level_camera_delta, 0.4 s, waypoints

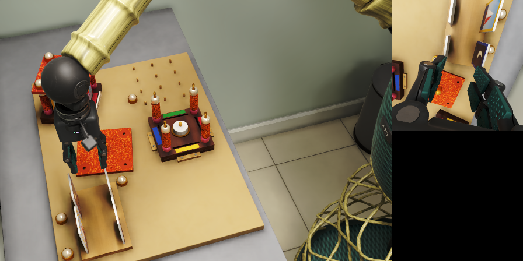R -232 905 694, 2 100 0, -98 2 -20, 49. Camera 1077, 0 76 65, 100 0 0

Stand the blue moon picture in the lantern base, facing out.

R463520464499489501500
